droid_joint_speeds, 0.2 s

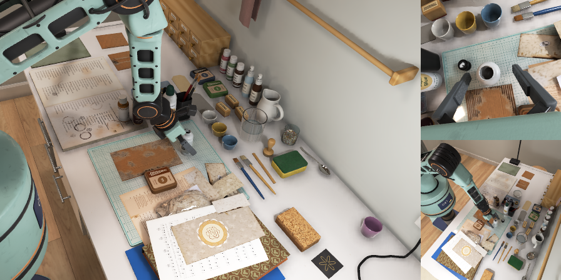R joints 2 58 12 115 -152 29 -24, 601 68 52, 54 -2 -84, -4 -100 0, 80. Torso joints 206. Camera 167 -633 883, 43 57 -70, 86 -49 12

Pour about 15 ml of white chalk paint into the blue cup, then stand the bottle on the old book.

[0.00, 0.09, 0.00, -0.09, -0.01, 0.00, -0.01, 0.00, 0.000]
